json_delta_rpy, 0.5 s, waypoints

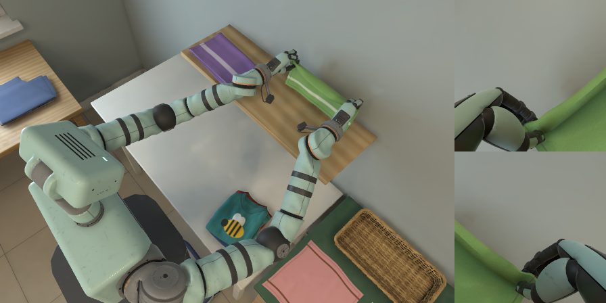R 765 -174 528, 84 7 -54, 54 -1 84, 4, tips 14 32 103, 19 48 105, 4 48 104. L 764 70 527, 84 -8 -54, -54 0 -84, 4, tips 14 -31 104, 17 -48 105, 3 -49 104. Base. Camera 89 -395 1276, 33 39 -86, 77 -63 0

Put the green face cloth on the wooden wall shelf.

{"right": {"position": {"x": -78.6, "y": 0.9, "z": -66.7}, "rotation": {"roll": -0.3, "pitch": 12.6, "yaw": 0.2}, "grip": 0.00, "thumb": {"thumb_x": 1.0, "thumb_y": 12.6, "thumb_z": -5.3}, "index": {"index_x": -1.7, "index_y": -9.4, "index_z": -3.5}, "middle": {"middle_x": 0.1, "middle_y": -3.9, "middle_z": -1.9}}, "left": {"position": {"x": -79.8, "y": 0.9, "z": -66.6}, "rotation": {"roll": 0.4, "pitch": 12.9, "yaw": 0.2}, "grip": 0.00, "thumb": {"thumb_x": 1.0, "thumb_y": -14.4, "thumb_z": -5.6}, "index": {"index_x": 0.0, "index_y": 11.0, "index_z": -4.5}, "middle": {"middle_x": 0.3, "middle_y": 3.2, "middle_z": -1.4}}, "base": {"forward": 0.0, "left": -0.1, "turn_left": 0.0}}
